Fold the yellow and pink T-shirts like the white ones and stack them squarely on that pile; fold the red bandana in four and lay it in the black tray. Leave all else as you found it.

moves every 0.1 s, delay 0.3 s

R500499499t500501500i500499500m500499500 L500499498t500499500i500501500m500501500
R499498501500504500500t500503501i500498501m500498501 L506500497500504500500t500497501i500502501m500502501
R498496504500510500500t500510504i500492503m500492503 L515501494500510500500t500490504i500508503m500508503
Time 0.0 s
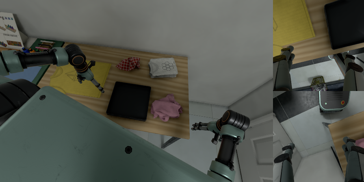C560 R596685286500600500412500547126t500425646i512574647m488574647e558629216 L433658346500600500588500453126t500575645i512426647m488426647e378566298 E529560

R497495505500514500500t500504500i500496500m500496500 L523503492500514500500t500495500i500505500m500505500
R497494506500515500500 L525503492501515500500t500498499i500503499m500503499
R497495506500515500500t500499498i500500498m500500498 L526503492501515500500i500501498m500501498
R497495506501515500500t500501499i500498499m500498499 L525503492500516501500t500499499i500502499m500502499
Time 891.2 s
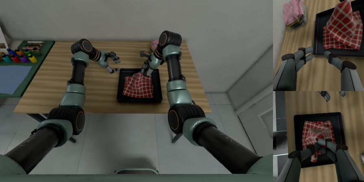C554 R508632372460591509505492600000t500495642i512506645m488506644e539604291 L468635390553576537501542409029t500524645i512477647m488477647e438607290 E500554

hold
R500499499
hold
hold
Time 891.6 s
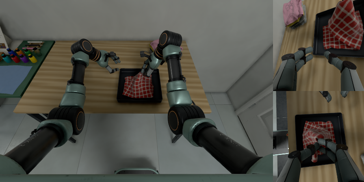C554 R508632372460591509504492600000t500495642i512507645m488506644e539604291 L468635390553576537501542409029t500524645i512477647m488477647e438607290 E500554

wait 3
L501498500496495497500t500501500i500499500m500499500
L502499501492489493500t500502500i500498500m500498500
L502499501490487491500
L502500501490487491500t500502500
L503499501490487491500i500499500
L503499501490487491500t500502500i500499500m500499500
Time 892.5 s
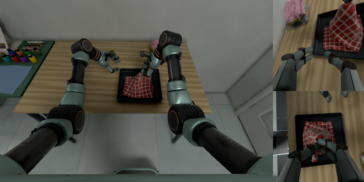C554 R508632372460591509504492600000t500495642i512507645m488506644e539604291 L468635390554576536510537408031t500524645i512476647m488476647e438607290 E500554

L503500501490487491500t500501500i500499500
L503500501490487491500t500501500i500498500m500498500
L503500500490488491500t500501500
L503500500490488491500m500498500
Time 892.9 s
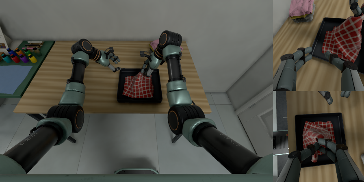C554 R508632372460591509504492600000t500495642i512507645m488506644e539604291 L469636391557574536531520407034t500526645i512475647m488475647e437606291 E500554

L503500500490488492500t500501500i500499500
L503500500490488492500t500501500i500499500
L504500500490489492500t500501500
L503500500490489492500t500502500i500499500m500499500
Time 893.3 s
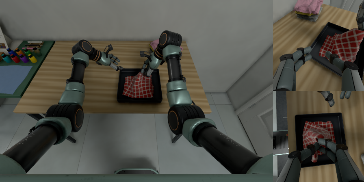C554 R508632372460591509504492600000t500495642i512507645m488506644e539604291 L471636392560571535549502413037t500528645i512473647m488473647e437605292 E500554

L503499501490489492500i500499500
L503500500490490492500i500498500m500498500
L504501500490490492500
L504501500490490493500t500501500
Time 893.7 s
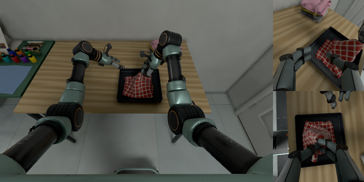C554 R508632372460591509504492600000t500495642i512507645m488506644e539604291 L472637392562570535561485422039t500529645i512472647m488473647e437605292 E500554

L504501499491490493500
L505500499491490493500t500501500i500499500m500499500
L504501499491491493500t500501500
L504501500490491493500t500501500i500499500m500499500
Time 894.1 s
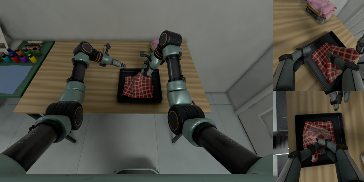C554 R508632372460591509504492600000t500495642i512507645m488506644e539604291 L473637393565567535569465437042t500530645i512471647m488471647e437604293 E500554

L504502500490491493500t500501500i500499500
L505501499491491493500t500501500i500499500m500499500
L505500499491492494500
L504501499492492494500t500501500i500499500m500499500
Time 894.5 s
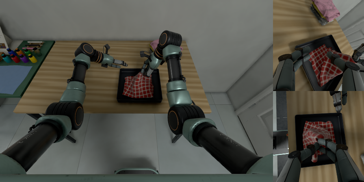C554 R508632372460591509504492600000t500495642i512507645m488506644e539604291 L475638393567565535573450453044t500531645i512470647m488470647e437604293 E500554

L504501500492492494500
L505502499491492494500t500501500i500499500m500499500
L505500499492493495500
L505501499492493495500t500501500i500499500m500499500
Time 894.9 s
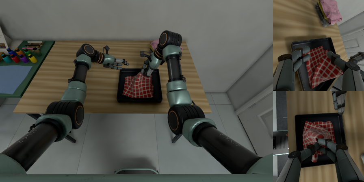C554 R508632372460591509504492600000t500495642i512507645m488506644e539604291 L477639394569563535572438469046t500532645i512469647m488469647e437603293 E500554

L505501499492493495500
L505501499492494495500t500501500i500499500m500499500
L504502499493494495500
L504502499493494495500
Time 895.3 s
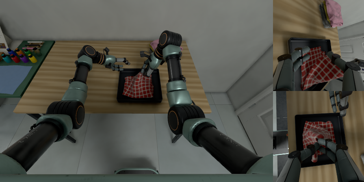C554 R508632372460591509504492600000t500495642i512507645m488506644e539604291 L478640394570562535570430483047t500533645i512469647m488469647e438603294 E500554

L505502498493495495500
L505501498494495496500t500501500i500499500m500499500
L505502498494495496500
L505502499494495496500
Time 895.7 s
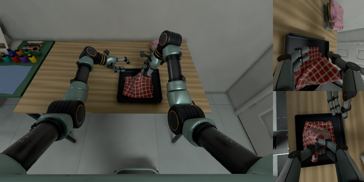C554 R508632372460591509504492600000t500495642i512507645m488506644e539604291 L480641394572560534564424499048t500534645i512468647m488468647e439602294 E500554

L505501499494496496500
L505502499495496496500i500499500m500499500
L505501499495497497500
L505501498496497497500
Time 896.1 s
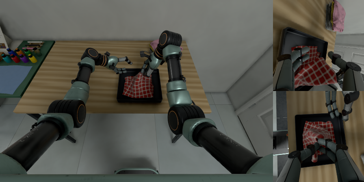C554 R508632372460591509504492600000t500495642i512507645m488506644e539604291 L482642394573559534559420511050t500534645i512467647m488467647e439602294 E500554

hold
L501500498499499500500
hold
hold
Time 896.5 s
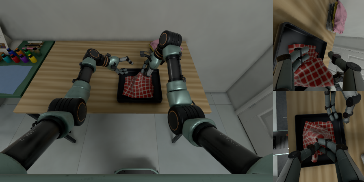C554 R508632372460591509504492600000t500495642i512507645m488506644e539604291 L484643394575558533554418519050t500534645i512467647m488467647e440601295 E500554

L503500498498499499500
L505501498497498498500
L505502498497498497500
L505502498497498497500
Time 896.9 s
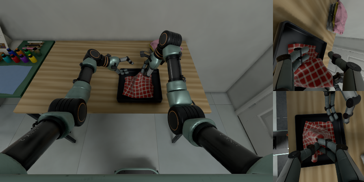C554 R508632372460591509504492600000t500495642i512507645m488506644e539604291 L485644394575558533554418521050t500534645i512466647m488467647e440601295 E500554

L505502499497498498500
L505502499497499498500
L505502498
L505502498498499499500
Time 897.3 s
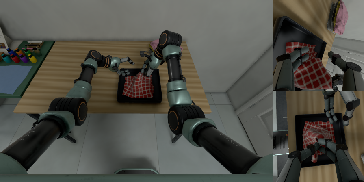C554 R508632372460591509504492600000t500495642i512507645m488506644e539604291 L486645394576557533550418526051t500534645i512466647m488467647e441600296 E500554

L506502498498499499500
L506502498
L506504497499499499500
L507505497499499499500
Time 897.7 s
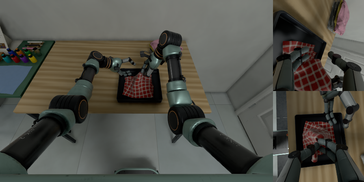C554 R508632372460591509504492600000t500495642i512507645m488506644e539604291 L488646394577556532548417529051t500534645i512466647m488467647e442598297 E500554

L507505496499499499500
L507504497499498499500
L507505496499498499500
L507505496499498499500
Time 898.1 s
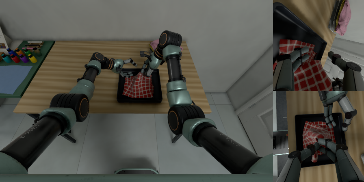C554 R508632372460591509504492600000t500495642i512507645m488506644e539604291 L491649394577556531546417532051t500534645i512466647m488467647e443597298 E500554

L507504496
L507504495500498499500
L506503495499499499500
L506502495499499499500
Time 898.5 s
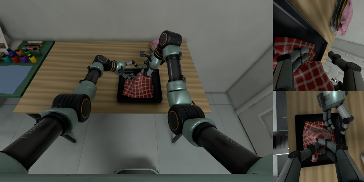C554 R508632372460591509504492600000t500495642i512507645m488506644e539604291 L494651394577555532544417534051t500534645i512466647m488467647e444598298 E500554

L505499497499499499500
L505500495499500499500
L505498495499500499500
L505499493498501498500
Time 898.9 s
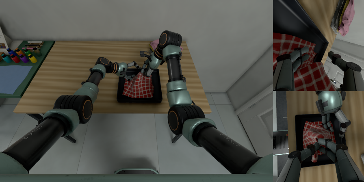C554 R508632372460591509504492600000t500495642i512507645m488506644e539604291 L497653393577554533543417536051t500534645i512466647m488467647e446599297 E500554

L504499492498501498500
L504498492498502498500
L504499491498502498500
L504498491498502498500
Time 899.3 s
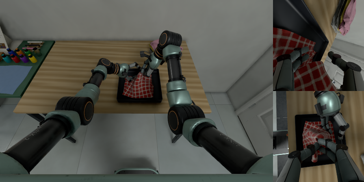C554 R508632372460591509504492600000t500495642i512507645m488506644e539604291 L499654392578554532541417538051t500534645i512466647m488467647e446599296 E500554

L504499491498502499500
L504499492499502499500
L503499492499502499500
L502499493498502498500i500501500m500501500
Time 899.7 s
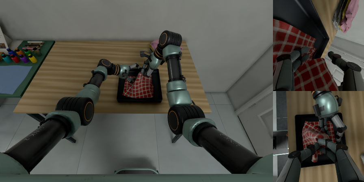C554 R508632372460591509504492600000t500495642i512507645m488506644e539604291 L501654389581552528540417539051t500534645i512466647m488467647e447600296 E500554

L501498495
L500498496t500499500
L500497495t500496499i500503499m500504499
L500495496500501500500t500497500i500503500m500503500
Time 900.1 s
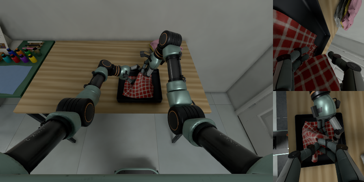C554 R508632372460591509504492600000t500495642i512507645m488506644e539604291 L502654386582551525539417540051t500534645i512466647m488467647e447600296 E500554

L500494497t500494499i500505499m500505499
L499493498499501499500t500498500i500503500m500503500
L499493497t500493499i500505499m500506499
L498492497t500484496i500512498m500513497
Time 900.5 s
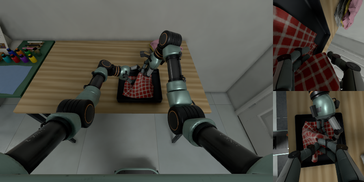C554 R508632372460591509504492600000t500495642i512507645m488506644e539604291 L502654385583551524539417540046t500532645i512468646m488469647e447601295 E500554

L499491497500501500500t500475491i500520495m500520494
L498491498t500479492i500518495m500518495
Lt500512505i500493503m500492503
Lt500519508
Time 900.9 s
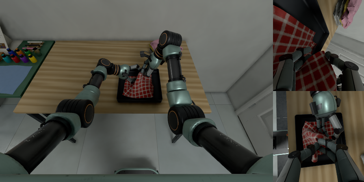C554 R508632372460591509504492600000t500495642i512507645m488506644e539604291 L502651385584550522539417541030t500523644i512475645m488476645e447602294 E500554

Li500487504
hold
hold
hold
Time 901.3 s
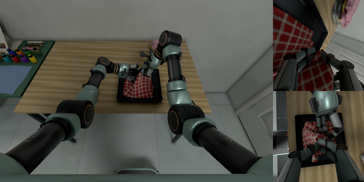C554 R508632372460591509504492600000t500495642i512507645m488506644e539604291 L501649385584550522539417540022t500519644i512480646m488481645e446602294 E500554

hold
L502498497t500502500i500498500m500498500
L504498495t500504500i500497500m500496500
L506499494t500503500i500497500m500497500
L505499495t500503500i500497500m500497500
L504499496
